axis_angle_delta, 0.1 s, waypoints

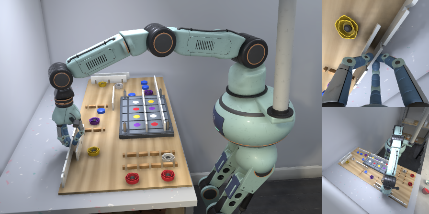R 665 180 49, 0 0 -100, 100 -1 0, 6, tips 0 -13 147, 8 6 148, -8 6 147. Base. Camera 448 1194 685, -9 -89 -45, -99 11 0

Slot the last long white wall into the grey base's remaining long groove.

position: 0.0 0.0 -0.1; gripper: 0.3; thumb: 0.0 0.1 -0.1; index: -0.4 -0.3 -0.1; middle: -0.1 0.0 0.0
base: -0.1 0.0 0.0
